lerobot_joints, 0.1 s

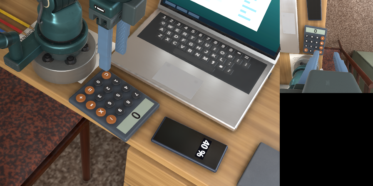R joints 16 2 83 -1 95 -15, 200 -101 978, -1 -1 -100, 0 -100 1, 34. Camera 465 -505 1508, -28 54 -79, 84 54 8
{"j1.pos": 15.6, "j2.pos": 2.0, "j3.pos": 83.5, "j4.pos": -0.6, "j5.pos": 95.1, "j6.pos": -15.4, "grip.pos": 43}

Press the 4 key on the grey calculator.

{"j1.pos": 3.0, "j2.pos": -2.8, "j3.pos": 97.4, "j4.pos": -3.3, "j5.pos": 88.7, "j6.pos": -1.6, "grip.pos": 2}
